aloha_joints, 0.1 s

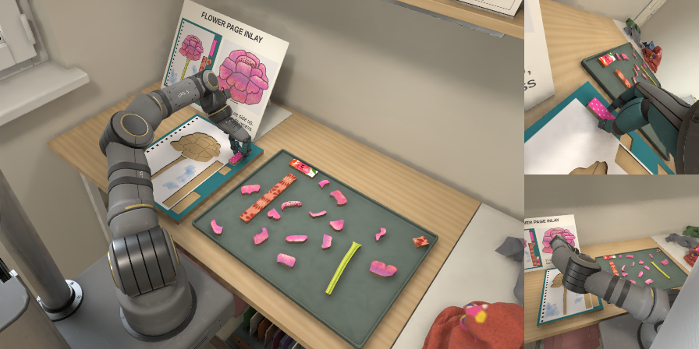R joints -63 71 -61 60 22 84 104, 512 191 31, -1 0 -100, 4 -100 0, 8, tips 13 25 105, 13 55 105, 5 37 59. Torso joints 446. Base. Camera -141 -419 845, 55 44 -71, 64 -77 1
[-1.091, 1.245, -1.067, 1.055, 0.382, 1.475, 1.823, 0.10, 0.013, 0.025, 0.105, 0.013, 0.055, 0.105, 0.005, 0.037, 0.059, 0.446, 0.000, 0.000, 0.000]

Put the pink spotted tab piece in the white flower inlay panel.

[-1.091, 1.246, -1.066, 1.054, 0.382, 1.475, 1.824, 0.07, 0.013, 0.026, 0.104, 0.013, 0.053, 0.105, 0.005, 0.036, 0.059, 0.446, 0.000, 0.000, 0.000]
